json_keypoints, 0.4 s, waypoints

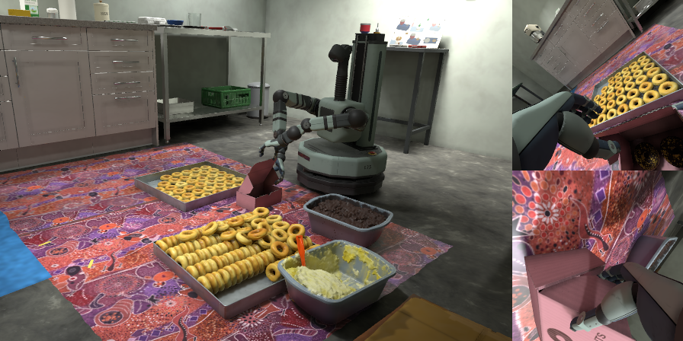R 498 88 120, 83 16 -54, -45 77 -45, 65, tips 13 0 106, 18 79 106, 3 76 105, -10 80 102. L 562 171 277, 10 -28 -96, -72 64 -26, 51, tips 12 -7 105, 18 -71 106, 3 -71 105, -11 -71 102. Base. Camera 1368 1926 834, -37 -87 -31, -92 38 4
{"right": {"points": [398.4, 67.9, 185.1, 516.6, 54.9, 139.6, 478.4, 120.5, 101.1], "thumb": [12.8, -0.4, 105.7], "index": [17.5, 78.7, 105.8], "middle": [3.0, 76.1, 105.4], "ring": [-10.1, 79.6, 102.3]}, "left": {"points": [550.1, 203.8, 391.7, 536.1, 193.4, 267.8, 587.3, 148.2, 286.0], "thumb": [12.1, -7.4, 104.6], "index": [17.9, -70.6, 105.5], "middle": [3.2, -70.8, 105.2], "ring": [-10.9, -71.2, 102.4]}, "base": [0.0, 0.0, 0.000]}

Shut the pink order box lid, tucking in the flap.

{"right": {"points": [398.4, 68.0, 185.0, 513.3, 60.6, 136.2, 481.6, 114.9, 104.3], "thumb": [12.2, 6.6, 106.7], "index": [17.5, 72.7, 106.6], "middle": [3.0, 76.4, 105.4], "ring": [-10.1, 79.4, 102.3]}, "left": {"points": [540.8, 127.1, 403.6, 524.8, 145.2, 279.3, 567.7, 77.6, 290.2], "thumb": [13.1, -1.9, 104.6], "index": [18.0, -75.5, 105.5], "middle": [3.2, -75.6, 105.3], "ring": [-10.9, -76.4, 102.4]}}
